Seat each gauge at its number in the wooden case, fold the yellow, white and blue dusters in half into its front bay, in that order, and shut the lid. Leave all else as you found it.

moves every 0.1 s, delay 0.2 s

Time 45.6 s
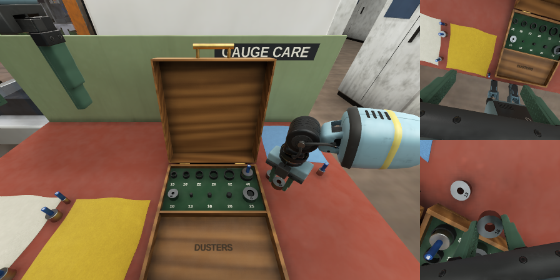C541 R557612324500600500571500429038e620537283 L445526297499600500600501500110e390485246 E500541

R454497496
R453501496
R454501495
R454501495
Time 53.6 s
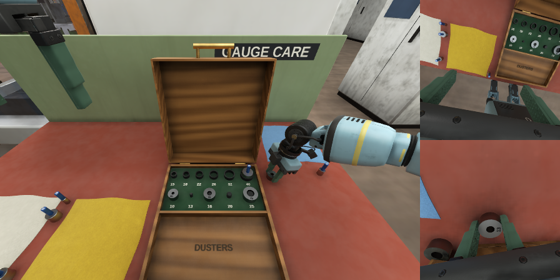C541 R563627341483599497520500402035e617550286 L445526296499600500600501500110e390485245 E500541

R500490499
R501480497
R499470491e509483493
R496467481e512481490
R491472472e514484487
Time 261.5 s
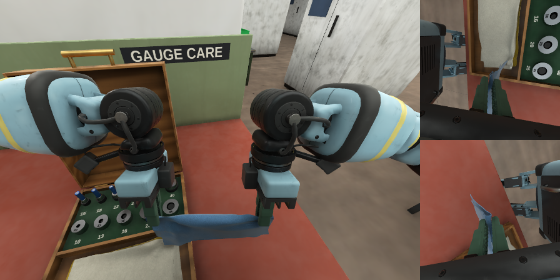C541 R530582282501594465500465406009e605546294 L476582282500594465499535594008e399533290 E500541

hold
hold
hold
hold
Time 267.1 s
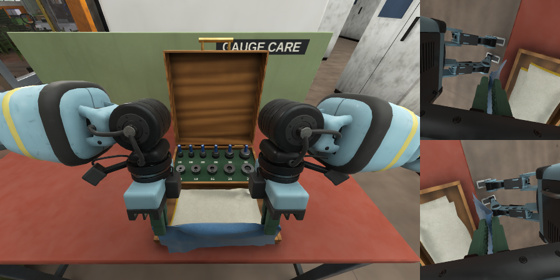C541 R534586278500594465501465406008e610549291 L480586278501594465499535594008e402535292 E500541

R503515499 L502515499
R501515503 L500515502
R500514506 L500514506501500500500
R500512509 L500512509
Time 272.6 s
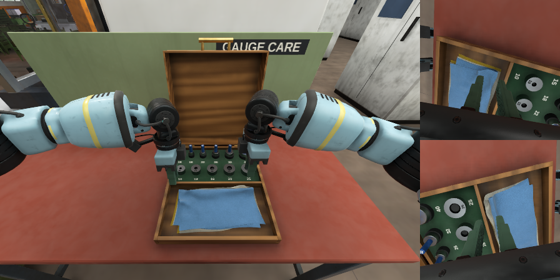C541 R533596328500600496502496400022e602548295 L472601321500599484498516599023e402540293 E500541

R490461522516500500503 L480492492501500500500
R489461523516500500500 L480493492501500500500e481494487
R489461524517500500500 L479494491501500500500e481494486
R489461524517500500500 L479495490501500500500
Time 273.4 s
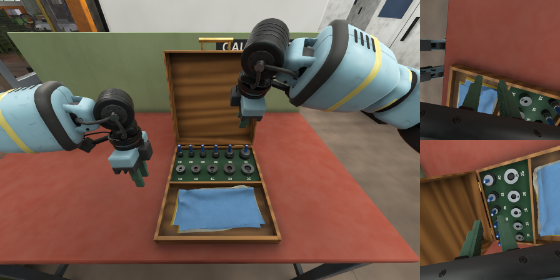C541 R525561348500590543501543410025e594530297 L453594313500599490498510599029e385537280 E500541

R488462526517500500500e488481499 L479496489501500500500
R488465529517500500500 L479497489
R488467532516500500500 L479498489
R487471536516500500500 L480499489
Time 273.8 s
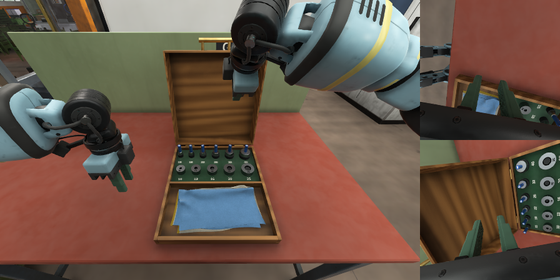C541 R520544359499576565501565424025e589523297 L444592308500600491498509600029e377537271 E500541

R486473539516499500500 L480499489
R486474540515499500500 L480499489
R486473539515500500500 L480499488
R487475537515500500500 L481500489
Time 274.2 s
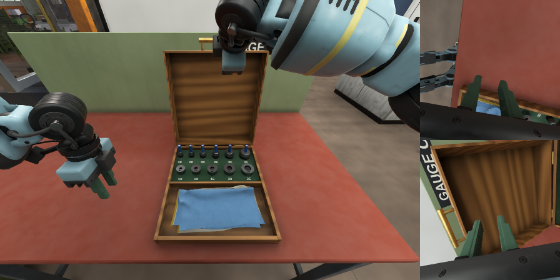C541 R514533373499561579501579439025e582521298 L436592304500600491498509600029e372538265 E500541

R488478533514500500500 L483500490
R491484525510500501500 L488500493
R494490516507500501500 L492500495
R498496508
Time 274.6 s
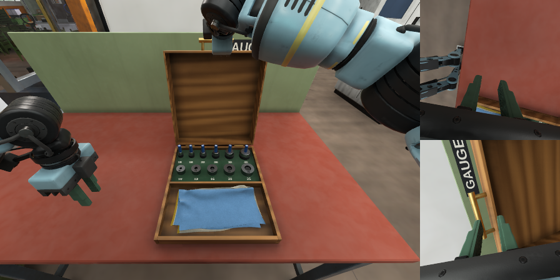C541 R508521390499541591501591459025e569519299 L427592299500600491498509600029e366540255 E500541

R499499503 L499500499
hold
hold
hold
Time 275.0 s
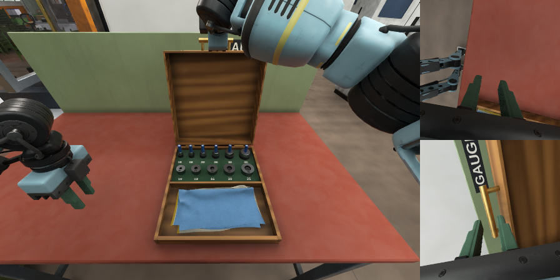C541 R507519393499538593500593462025e567520299 L425592298500600491498509600029e365540254 E500541

hold
hold
R501501501
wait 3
R500500501
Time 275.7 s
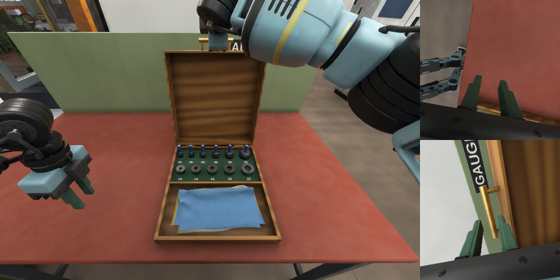C541 R507519394499538593500593462025e568520299 L425592298500600491498509600029e365540254 E500541

R500501503
R500503504
R500503505
R500502505
R500502505
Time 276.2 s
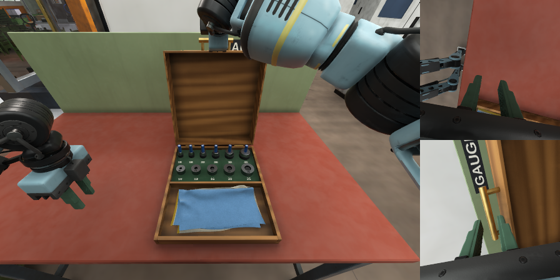C541 R507520395499538593500593462025e567520299 L425592298500600491498509600029e365540254 E500541

R500502505
R500502505
R500502505
R500502506
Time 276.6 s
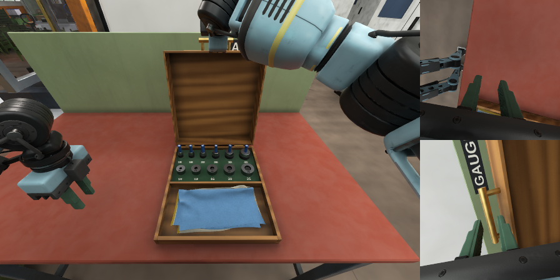C541 R507521398499538593500593462025e565521299 L425592298500600491498509600029e365540254 E500541

R500502506
R500502505
R500502505
R500503505
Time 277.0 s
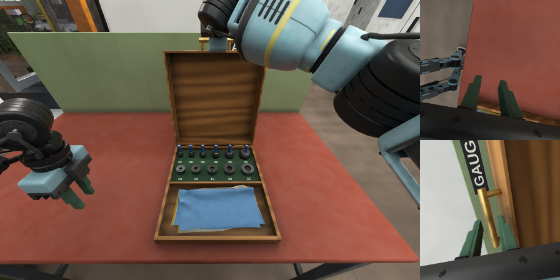C541 R507522400499538593500593462025e563522299 L425592298500600491498509600029e365540254 E500541

R500503505
R500502505
R500502505
R500502505
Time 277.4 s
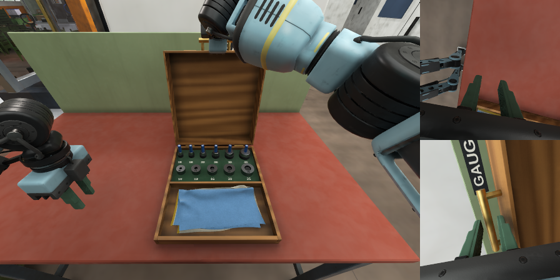C541 R507523402499538593500593462025e561523299 L425592298500600491498509600029e365540254 E500541

R500502505
R500502505
R500502505
R500502504
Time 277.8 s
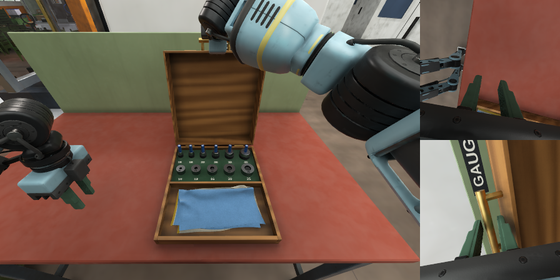C541 R507524404499538593500593462025e560523300 L425592298500600491498509600029e365540254 E500541

R500501502
R500500501
hold
hold
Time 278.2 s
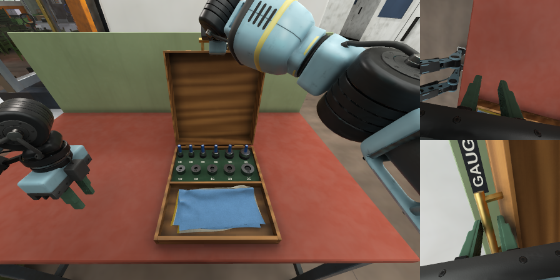C541 R507524406499538593500593462025e558524300 L425592298500600491498509600029e365540254 E500541

hold
R500500500500500499474
hold
hold
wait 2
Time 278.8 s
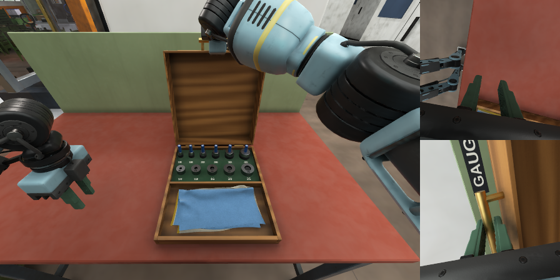C541 R507524406499537593501593463014e558524299 L425592298500600491498509600029e365540254 E500541

hold
R500500497
R500498493499500500500
R500497487497500500500
R500496482496499500500
R500496476496499500500
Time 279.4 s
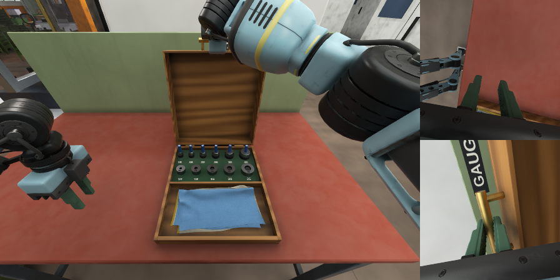C541 R507523404499538592500592462014e560523299 L425592298500600491498509600029e365540254 E500541

R500495472496500500500
R500496470495500500500
R500497469494500499500
R500498468494500499500
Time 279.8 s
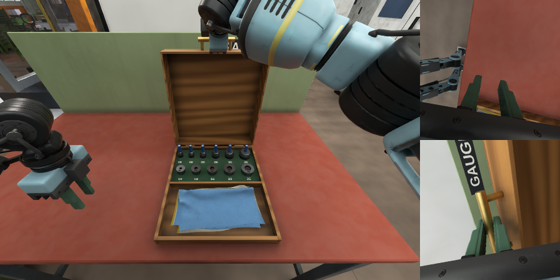C541 R507522395498543590500591457014e566520299 L425592298500600491498509600029e365540254 E500541

R500499467495500500500
R500500467495500500500
R500501467494500500500
R500503468494500500500
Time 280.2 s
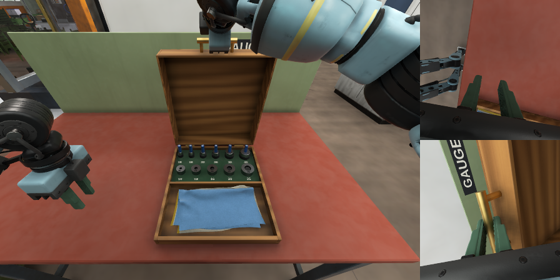C541 R508521379499550587500587450014e574517297 L425592298500600491498509600029e365540254 E500541

R500504468494500500500
R500505470494500500500
R500506473494500500500
R500506478495500500500
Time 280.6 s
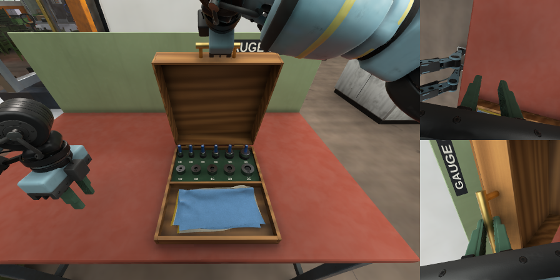C541 R508522367499556583501583444014e578515296 L425592298500600491498509600029e365540254 E500541

R500505483
R500503491498500500500
hold
hold
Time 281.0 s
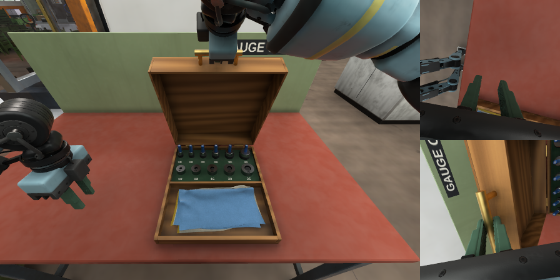C541 R508524356499561580501580439014e580514296 L425592298500600491498509600029e365540254 E500541

R500502496499500500500
R500503489498500500500
R500506483496500500500
R500507478495500500500
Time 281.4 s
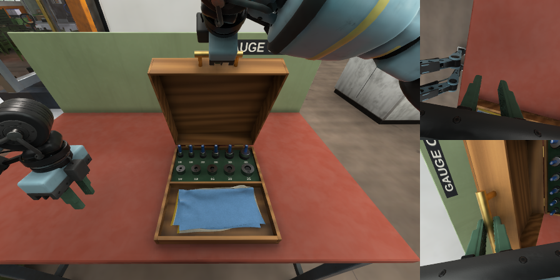C541 R508525354499562579501579438014e581514295 L425592298500600491498509600029e365540254 E500541

R500510474495500500500
R500511471495499500500
R500514469494499500500e505498498
R500515467493500500500e505489494
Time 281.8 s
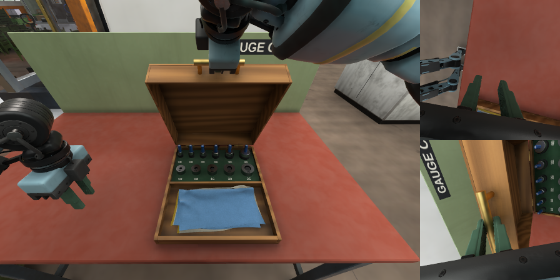C541 R508527346499566575501575434014e582514295 L425592298500600491498509600029e365540254 E500541

R500517467493500499500e505487493
R500518468494500500500e505486492
R500520469493500500500e503492495
R500520470493500500500 Le500498500
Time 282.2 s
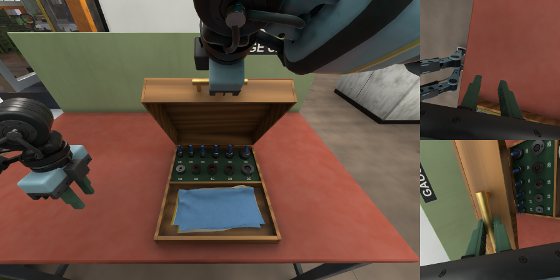C541 R508535330499572569501569428014e585510292 L425592298500600491498509600029e365540254 E500541

R499521470493500500500e500500500
R499522471493500500500e500494497
R499524471493500500500e499494497
R499524472494500500500e498502502 L499500500
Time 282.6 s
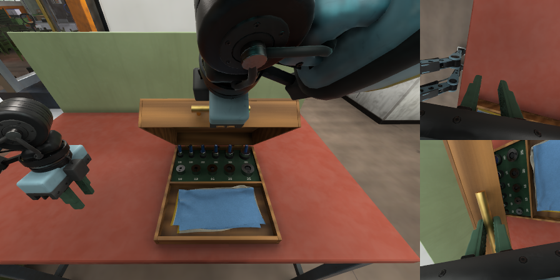C541 R509544316499578562501562422014e585508291 L425591298500600491498509600029e365540254 E500541

R499526474494499500500e496508505
R499527475493499500500e496508505
R499528475493500500500
R499528477493500500500
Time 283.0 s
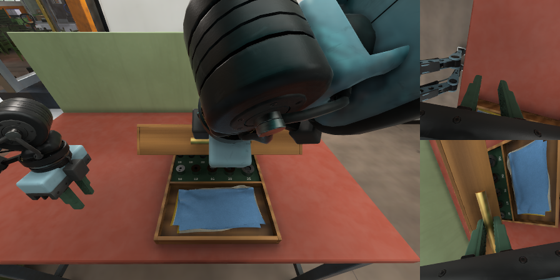C541 R509555304499583555501555417014e584510293 L425592298500600491498509600029e365540254 E500541

R499529478493500500500
R499530479494499500500
R499531480494499500500
R499532482493500500500
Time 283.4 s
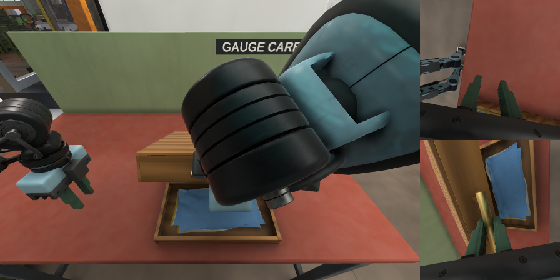C541 R509568294499588547501547412014e581515296 L425591298500600491498509600029e365540254 E500541

R499532483493500499500
R499532484494500500500
R499532486494499500500
R499530487494499500500e495517505
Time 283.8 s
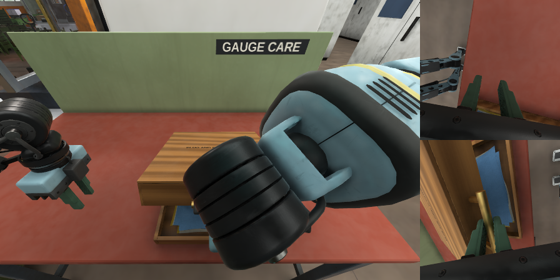C541 R509582286500592539501539408014e578523299 L425591298500600491498509600029e365540254 E500541

R499528489495500500500
R499527491495500500500
R499524492495500500500
R499519494496500500500
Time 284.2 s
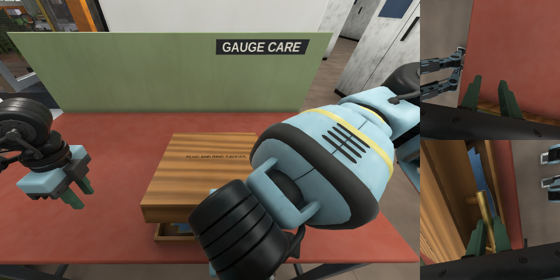C541 R509595281500595532501532405014e575531301 L425592298500600491498509600029e365540254 E500541

R499516496497499500500
R500513496497499500500
R500509497 L500500500
R500507498498500500500
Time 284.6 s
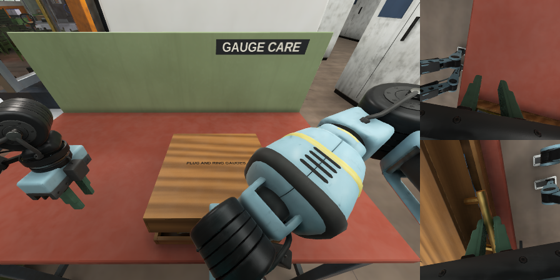C541 R509604279500596527501527404014e575537302 L425592298500600491498509600029e365540254 E500541

hold
hold
hold
R499500499
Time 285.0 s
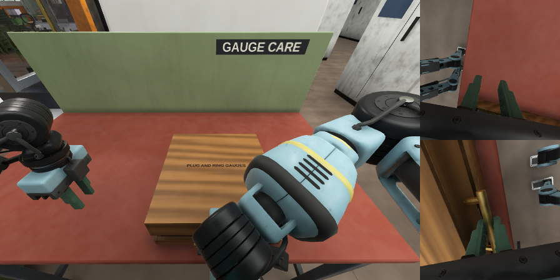C541 R509607278499597525501525403014e575539302 L425592298500600491498509600029e365540254 E500541

R499503499
R500505499499500500500
R500505499498500500500
R500505499
R500505499
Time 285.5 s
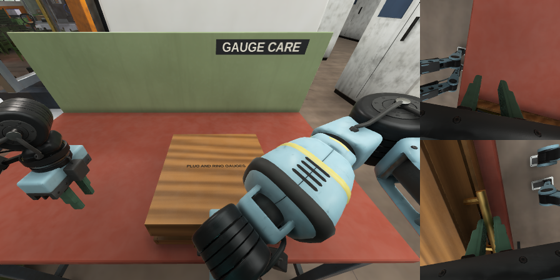C541 R509608278499597525501525403014e575540302 L425592298500600491498509600029e365540254 E500541

R500505499499500500500
R500505499498500499500
R500505499
R500505499499499500500
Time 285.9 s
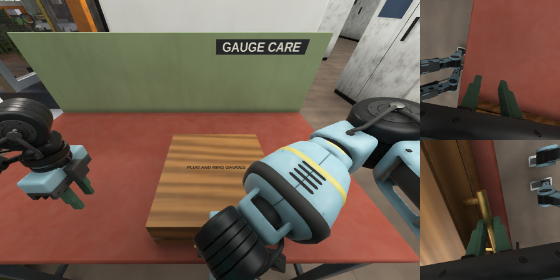C541 R509611278499597523501523403014e575542302 L425592298500600491498509600029e365540254 E500541

R500505499
R500505499498500500500
R500505499
R500505499
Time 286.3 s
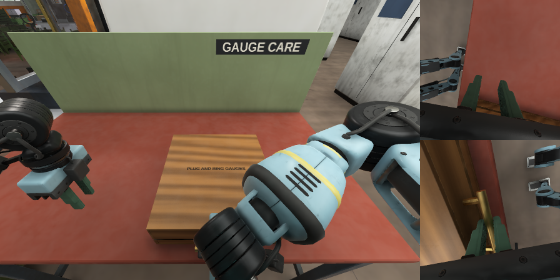C541 R509613277499597522501522403014e575544303 L425592298500600491498509600029e365540254 E500541

R500505499499500500500
R500505499
R500506499498500500500
R500500500500500500500
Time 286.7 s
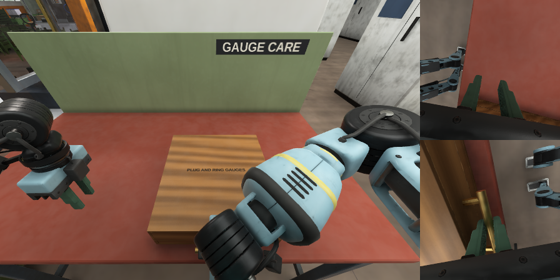C541 R509615277500598521501521402014e575545303 L425592298500600491498509600029e365540254 E500541

R500500500500500500500
hold
hold
hold
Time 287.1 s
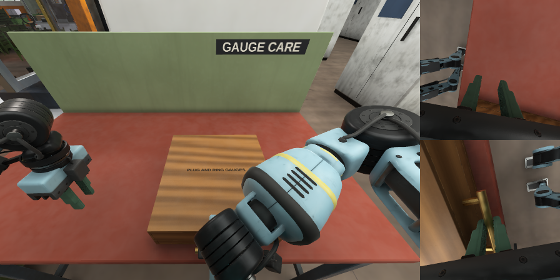C541 R509615277500598520501520402014e576545303 L425592298500600491498509600029e365540254 E500541

hold
R500500499499500500510
hold
R500500500
hold
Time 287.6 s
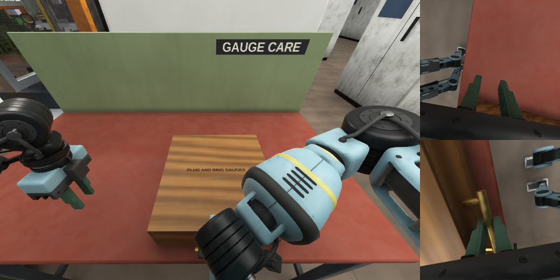C541 R509615277500598520501520402024e576546303 L425592298500600491498509600029e365540254 E500541

R500497500
R500488498
R501477497498499500504 L500500500500500500503
R502467497494499500500
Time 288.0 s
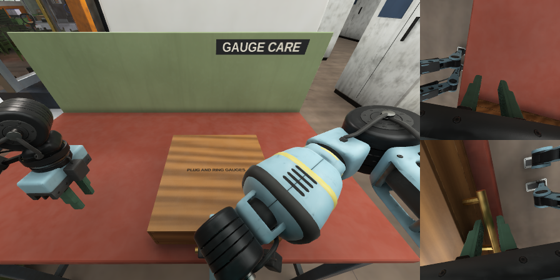C541 R509613277500598519501519402024e576544302 L425592298500600491498509600029e365540254 E500541

R505462501490500500509 L500500500500500500509
R511463508489500500500
R518469514489500499514 L500500500500500500511
R526477520491500499500
